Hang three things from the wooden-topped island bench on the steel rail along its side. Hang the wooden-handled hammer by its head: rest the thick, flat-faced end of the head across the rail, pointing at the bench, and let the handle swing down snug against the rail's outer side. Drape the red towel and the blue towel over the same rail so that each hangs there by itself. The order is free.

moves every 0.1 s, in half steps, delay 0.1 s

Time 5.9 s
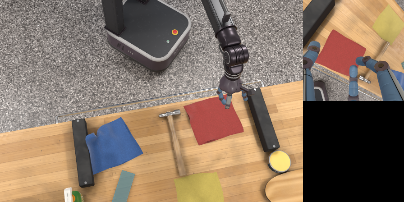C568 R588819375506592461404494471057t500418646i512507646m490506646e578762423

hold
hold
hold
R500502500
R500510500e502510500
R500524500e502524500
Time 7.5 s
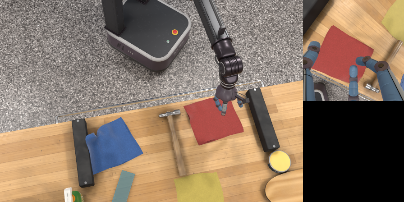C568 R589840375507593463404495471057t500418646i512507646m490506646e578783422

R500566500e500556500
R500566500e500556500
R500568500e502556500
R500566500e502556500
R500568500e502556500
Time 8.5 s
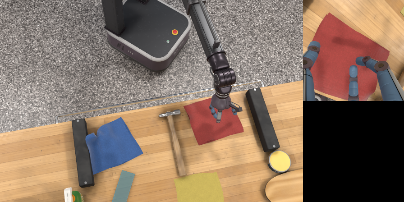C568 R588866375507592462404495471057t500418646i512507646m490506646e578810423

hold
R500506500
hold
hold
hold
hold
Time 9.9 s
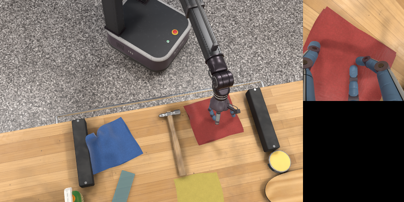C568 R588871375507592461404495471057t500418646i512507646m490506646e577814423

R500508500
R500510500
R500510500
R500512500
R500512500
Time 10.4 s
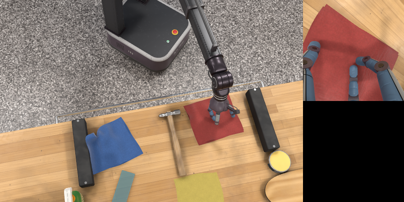C568 R588872375507592461404495471057t500418646i512507646m490506646e577816423

R500512500
R500512500
R500514500
R502516498
R502502498500500502500e502498500
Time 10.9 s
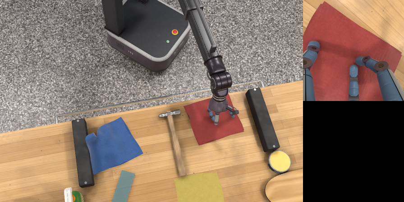C568 R588874376508592461404496471056t500416646i512507646m492505645e577818423

hold
hold
R502498498
hold
Rt500512501i498499500m499499502
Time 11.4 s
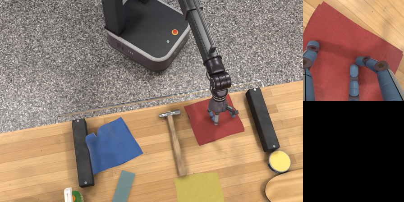C568 R589874375509592461404497471056t500416646i512507646m493505645e576818423

Rt500516501i496498500m501498502
R500502498t500517501i496498500
Rt500517501i496498500m502498501
R500502498500500502500t500516501i495497500m502497501
Rt500510501m503497501
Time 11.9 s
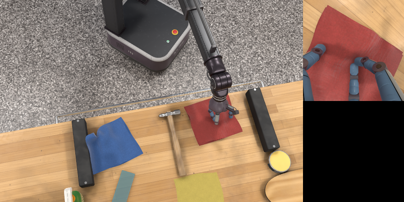C568 R589874376509592461404497471042t500430646i510505647m496504646e577818423

Ri493497499m503496500
Ri492496498
R500502498i490496498
Rt500511500i488496494m506495496
R500502498t500521499i478490485m516490488
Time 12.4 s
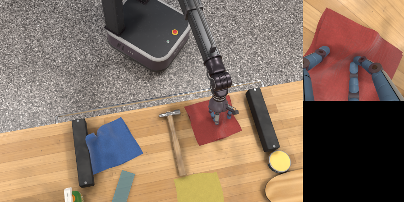C568 R588874376509592461404497471033t500438646i509502650m498502647e577818423

Rt500530497i469485475m525485479
Rt500527496i468486474m528486477
Rt500519496i466489476m527491479
Rt500512497m526495481
Ri479489483m512503494
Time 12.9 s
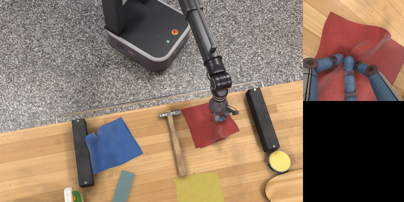C568 R588875375508592461404496471027t500470643i491496639m516482630e577818423

Rt500507499i488491489m503506502
hold
Rt500507498
Rt500507498
hold
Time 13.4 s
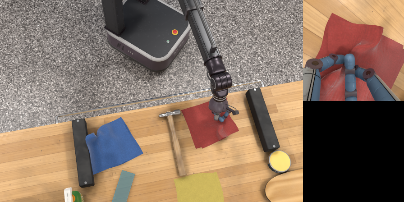C568 R588875375508592461404496471029t500474643i485497637m518482629e577818423

hold
hold
Rm503506500
hold
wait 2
Rt500507497
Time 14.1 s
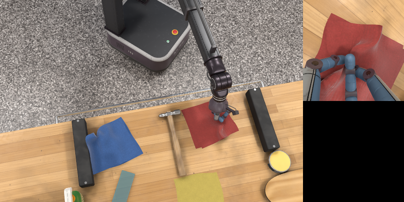C568 R588875375508592461404496471027t500475643i485497637m518483630e577818423

hold
hold
Rt500506497
hold
hold
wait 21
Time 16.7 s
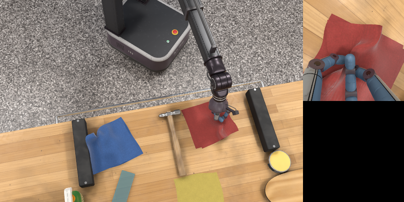C568 R588875375508592461404496471027t500476643i485498637m518483629e577818423

hold
hold
hold
hold
hold
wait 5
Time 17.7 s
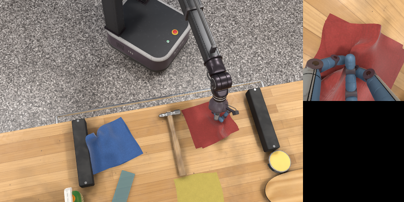C568 R588875375508592461404496471027t500477642i485498638m518483629e577818423

hold
Rm502506502
hold
Rt500505498
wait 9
Ri508498502m497508503
hold
Ri508498502m497508503
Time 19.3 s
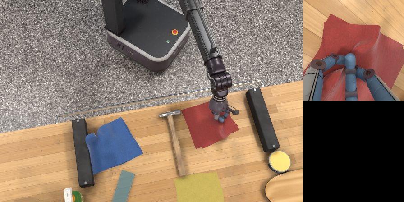C568 R588875375508592461404496471025t500478642i487499638m520483627e577818423

Ri508499501m496507503
Ri507500501m495506504
Ri507501501m494506506
Ri507502501m493505507
Ri507502501m492505506
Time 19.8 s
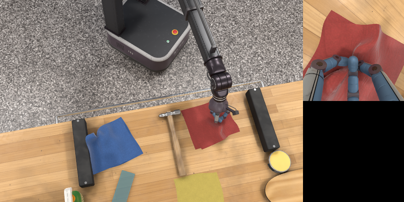C568 R588875375508592461404496471010t500482641i500502642m516490630e577818423

Ri508503502m492505506
Ri509504502m492505506
Ri509504502m491505506
Ri509504502m491505506
Ri507504502m491505506
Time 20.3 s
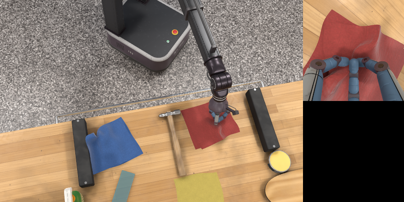C568 R588875375508592461404496471012t500482641i512507645m508496635e577818423

Rm491505505
Rm491505505
Rm491505504
Ri501500500m491505504
Rm491505504
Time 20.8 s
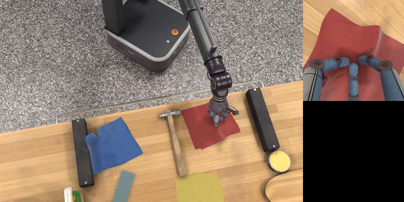C568 R588875375508592461404496471013t500482641i517511647m496503642e577818423

Rm490505503
Rm490505503
Rm490505503
hold
hold
hold
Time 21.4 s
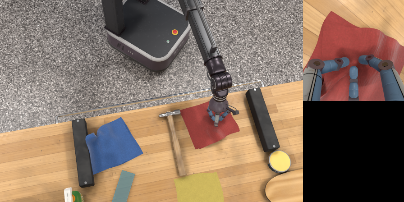C568 R589874375508592461404496471018t500482641i518511647m490507643e577818423

R500496500m492504504
R500484500e500484500
R500468500e500468500
R500458500e500458500
R500458500e500460500
hold
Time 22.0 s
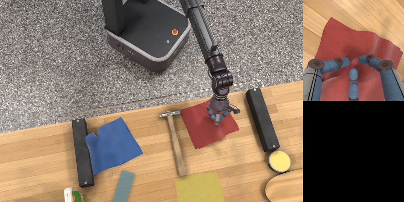C568 R588869375508592461404496471024t500482641i518511647m482510647e577814423

hold
R500498500
hold
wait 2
Rt500478506i495497500m506496500
Rt500482505
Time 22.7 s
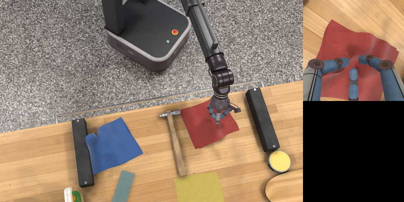C568 R588867375508592461404496471026t500477642i517510647m483510647e577811423

Rt500481504
Rt500481502
Rt500482501
Rt500485500
Rt500489500
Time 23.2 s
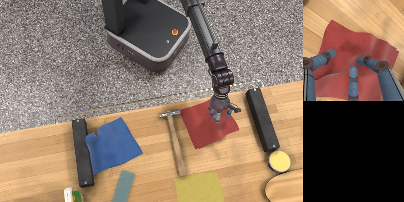C568 R588867375508592461404496471040t500446647i513508646m488507647e577811423

hold
Rt500494501
Rt500495501
Rt500495501
Rt500494500
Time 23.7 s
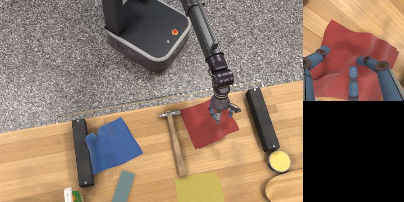C568 R588867375508592461404496471046t500436648i513508646m488507647e577811423

Rt500494500
R498500500t500493500
R492500499500498502500t500494499
R484500498500496502500t500493499
R474500497500494502500t500493499
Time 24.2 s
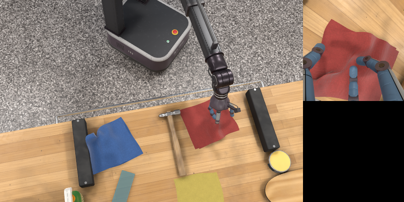C568 R587867375508592461405495470053t500425647i513508646m488507647e576811423

R463500495500492502500
R463500495500492500500t500495499
R469500495500494500500
R484500498500496500500
hold
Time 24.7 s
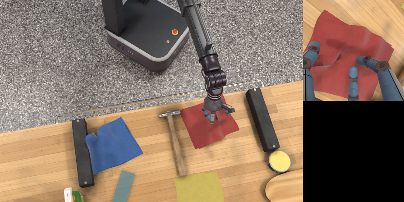C568 R581867374509592462406495466059t500417646i513508646m488507647e570811422

hold
hold
R500504500
R500516500e500518502
R500532500e500532502
R500540500e500542502
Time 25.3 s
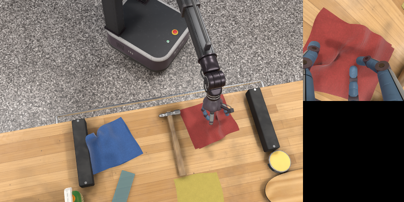C568 R581869374509592462406495466059t500417646i513508646m488507647e569813422

R500536500e500536502
hold
hold
hold
hold
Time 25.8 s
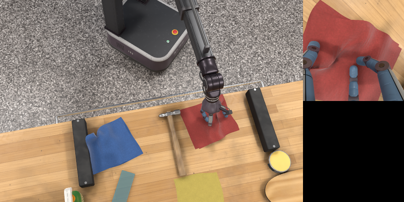C568 R581874374509592462406495466058t500417646i513508646m489506646e569817422

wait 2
R500502500
R500504500
R500506500
R502508500
R502510498
R502512498
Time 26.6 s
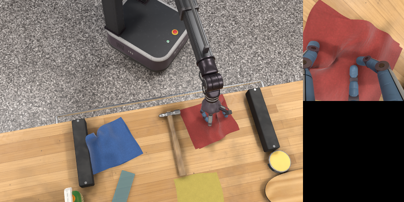C568 R581874375510592462406496466057t500416646i513508646m491506645e569818422

R502504498500500500500e500500500
hold
hold
R502500498
hold
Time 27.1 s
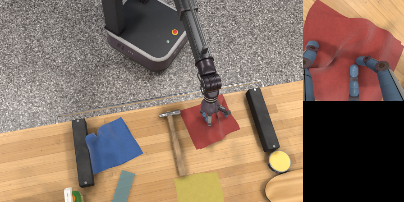C568 R580875375512592462406499466057t500415645i513508646m493505644e568818422

Rt500504501
R502502498t500518501i496498500m497500502
Rt500524501
Rt500525501i497498500
Rt500522501m497500502
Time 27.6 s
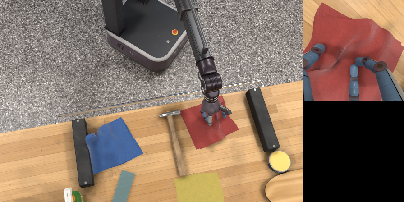C568 R581875375512592462406498466042t500433646i510506647m494506644e568818422

R500502498
Rt500514500i489494494m506494496
Rt500520498i480488486m515489489
Rt500526497i474485480m522485483
Rt500522497i474488482m522488485
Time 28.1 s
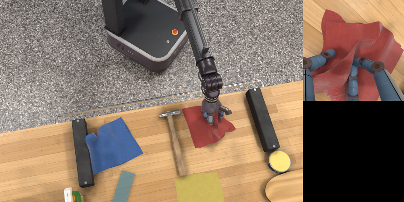C568 R581875375512592462406498466022t500454645i506499644m496500642e568818422

Rt500516497i472491483m524490485
R500500498t500511497i470492483m526492485
Rt500510497i469493481m528492484
Rt500509498
Rt500508498i468494478m527493481
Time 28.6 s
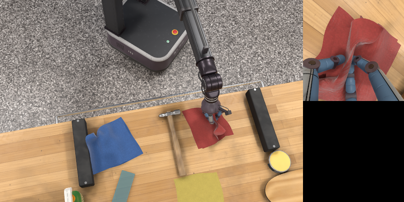C568 R580875375511592462406497466016t500473643i507490646m498492644e568818422

R502502498t500509497
Rt500509497
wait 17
R502500498
R502494498
R502484498e502482498
R500470498m527493480e502468498
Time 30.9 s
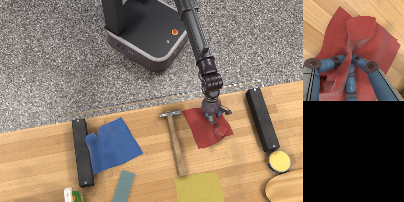C568 R581874375511592462406497466015t500474643i508491646m498492644e569817422

R500454500e500456500
R500440500e498448502
R500430500t500509497e497444508
R500430500e497444508
R500430500e499444506
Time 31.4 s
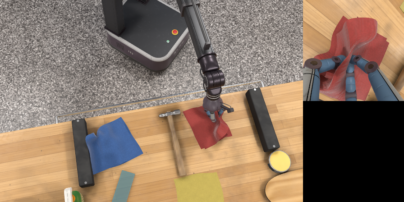C568 R581865374511592461406497466015t500474643i507491646m498492645e569809423

R500434500e498444502
R500434500e500444500
R500432500e498444502
R500434500e500444502
R500436500e500444500
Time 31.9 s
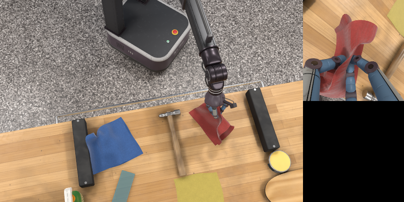C568 R581851374511591460406497466014t500474643i507491646m498492645e568794423

R500434500e500444500
R500434500e500444502
R500432500e498444502
R500434500e498444502
R500436500e500444500
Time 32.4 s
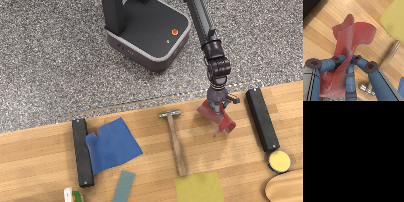C568 R581839374511591460406496466014t500474643i507491646m498492645e568781423

R500438500e500444498
R500446500e501444494
R500460500e501456494
R500476500e502474496
hold
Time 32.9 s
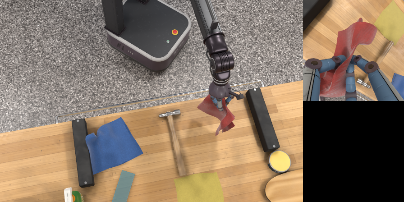C568 R581828374511592462406497466014t500474643i507491646m498492645e569772422

hold
hold
hold
hold
hold
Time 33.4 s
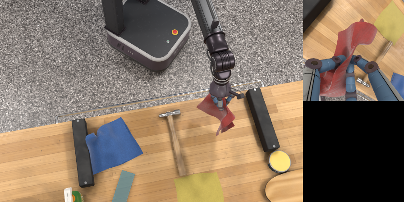C568 R581827374510592462406497466014t500474643i507491646m498492645e569771422

hold
hold
hold
hold
hold
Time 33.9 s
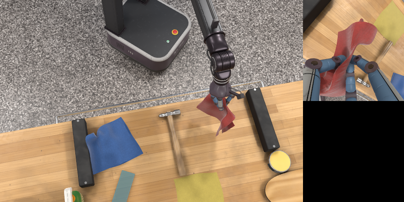C568 R581827374510592462406497466014t500474643i507491646m498492645e569771422

hold
hold
hold
hold
hold
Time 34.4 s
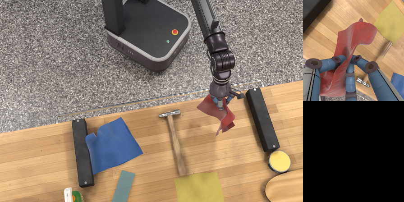C568 R581827374510592462406497466014t500474643i507491646m498492645e569771422

hold
hold
hold
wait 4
R501500508498494504500
R504500516499486508500
